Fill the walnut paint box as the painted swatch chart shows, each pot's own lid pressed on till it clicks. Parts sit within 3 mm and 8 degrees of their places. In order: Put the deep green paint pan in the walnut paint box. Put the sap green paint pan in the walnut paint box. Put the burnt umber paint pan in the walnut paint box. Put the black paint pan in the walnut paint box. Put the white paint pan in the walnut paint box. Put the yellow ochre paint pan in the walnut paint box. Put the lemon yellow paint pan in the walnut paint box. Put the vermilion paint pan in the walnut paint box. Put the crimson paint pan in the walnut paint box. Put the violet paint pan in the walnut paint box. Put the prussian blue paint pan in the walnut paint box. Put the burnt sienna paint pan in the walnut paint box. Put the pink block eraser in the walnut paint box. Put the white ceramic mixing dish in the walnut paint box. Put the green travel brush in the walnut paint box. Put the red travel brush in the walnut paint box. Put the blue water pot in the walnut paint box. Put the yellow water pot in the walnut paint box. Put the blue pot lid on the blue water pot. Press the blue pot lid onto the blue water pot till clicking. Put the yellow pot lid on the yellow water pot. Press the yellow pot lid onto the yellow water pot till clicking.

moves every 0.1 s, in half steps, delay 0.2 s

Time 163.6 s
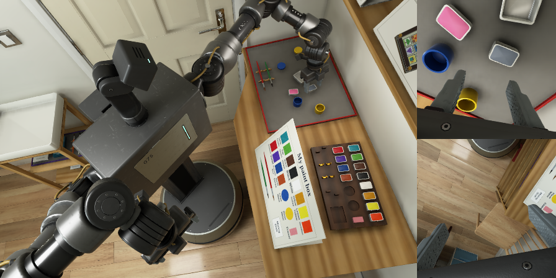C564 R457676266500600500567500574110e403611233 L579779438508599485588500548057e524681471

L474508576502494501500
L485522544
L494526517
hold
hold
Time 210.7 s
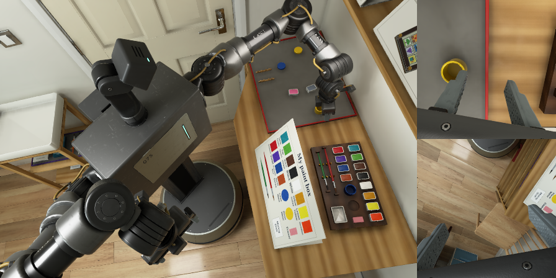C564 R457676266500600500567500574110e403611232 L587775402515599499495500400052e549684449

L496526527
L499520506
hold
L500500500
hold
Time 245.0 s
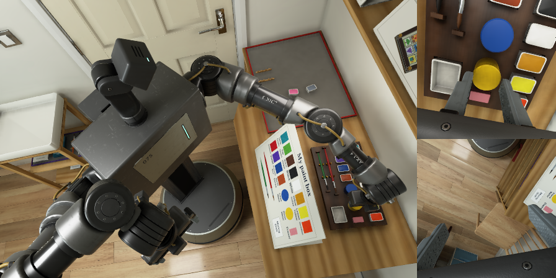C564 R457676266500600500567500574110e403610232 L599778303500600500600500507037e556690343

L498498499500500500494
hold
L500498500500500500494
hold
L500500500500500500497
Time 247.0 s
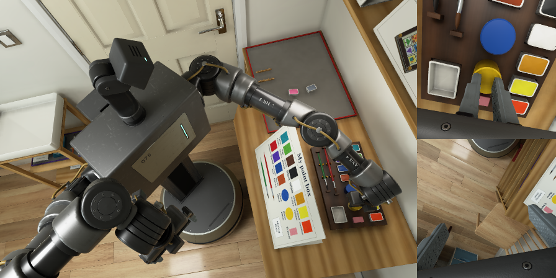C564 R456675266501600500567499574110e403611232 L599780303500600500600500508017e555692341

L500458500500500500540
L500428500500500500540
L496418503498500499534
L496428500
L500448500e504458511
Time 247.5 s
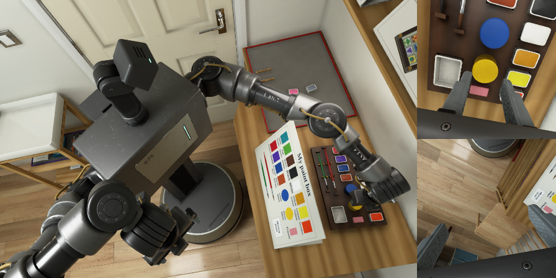C564 R457676266500600500567500574110e403611233 L599771303500600500600500507048e558686345

L503464499e501466503
L500482500e499480502
Re500502500 Le500494500
L497500501
hold
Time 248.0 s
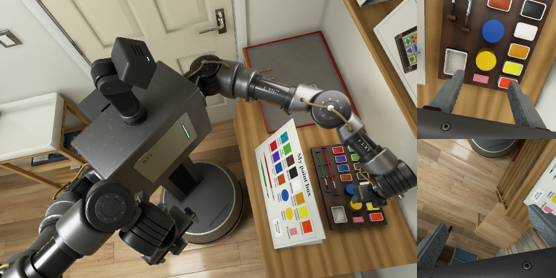C564 R457675266500600500567500574110e403610232 L599761303500600500600500507060e559676348

hold
hold
hold
hold
hold
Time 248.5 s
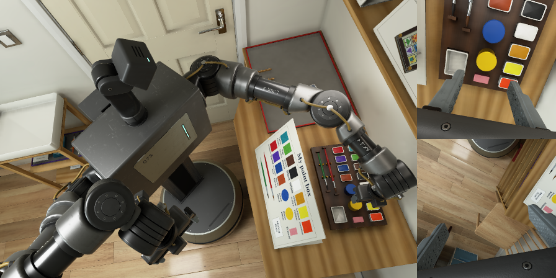C564 R457676266500600500567500574110e403611232 L599761303500600500600500507060e559676348

hold
hold
hold
hold
hold
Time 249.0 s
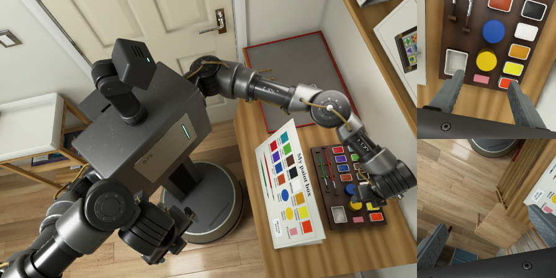C564 R457676266500600500567500574110e403611232 L599761303500600500600500507060e559676348

hold
hold
hold
hold
hold
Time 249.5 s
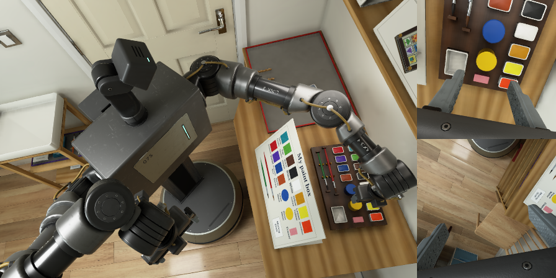C564 R457676266500600500567500574110e403611232 L599761303500600500600500507060e559676348

done
